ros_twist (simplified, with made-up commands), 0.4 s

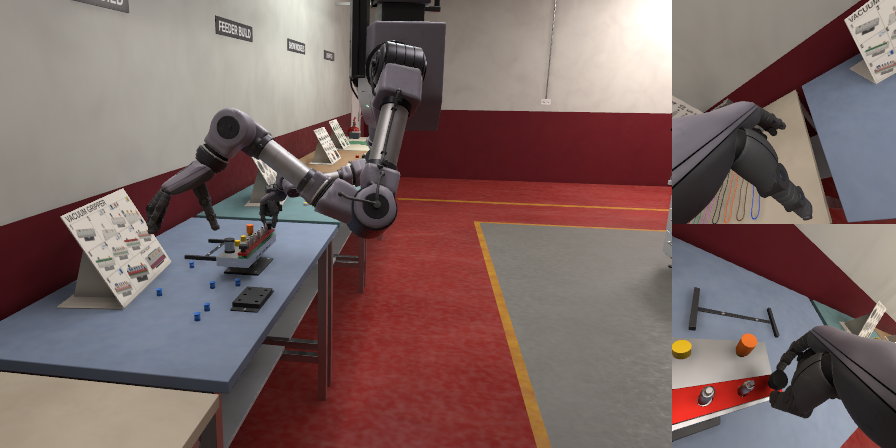R 353 -503 121, -1 -1 -100, 57 -82 0, 16, tips 15 25 124, 22 68 125, 5 44 74, -11 41 65, -27 38 59. L 498 375 335, 0 0 -100, -100 0 0, 96, tips 15 12 123, 26 -105 124, 5 -106 125, -16 -106 122, -40 -102 103. Base. Camera 293 1498 615, -9 -97 -24, -100 9 1

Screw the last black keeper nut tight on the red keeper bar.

right_twist: {linear: {x: 0.006, y: -0.001, z: 0.000}, angular: {x: 0.00, y: 0.00, z: 1.86}}
right_gripper: {position: 0.016}
right_thumb: {thumb_x: 0.000, thumb_y: 0.000, thumb_z: 0.000}
right_index: {index_x: 0.000, index_y: 0.000, index_z: 0.000}
right_middle: {middle_x: 0.000, middle_y: 0.000, middle_z: 0.000}
right_ring: {ring_x: 0.000, ring_y: 0.000, ring_z: 0.000}
right_little: {little_x: 0.000, little_y: 0.000, little_z: 0.000}
left_twist: {linear: {x: 0.000, y: 0.000, z: 0.000}, angular: {x: 0.00, y: 0.00, z: 0.00}}
left_gripper: {position: 0.096}
left_thumb: {thumb_x: 0.000, thumb_y: 0.000, thumb_z: 0.000}
left_index: {index_x: 0.000, index_y: 0.000, index_z: 0.000}
left_middle: {middle_x: 0.000, middle_y: 0.000, middle_z: 0.000}
left_ring: {ring_x: 0.000, ring_y: 0.000, ring_z: 0.000}
left_little: {little_x: 0.000, little_y: 0.000, little_z: 0.000}
cmd_vel: {linear: {x: 0.000, y: 0.000}, angular: {z: 0.000}}
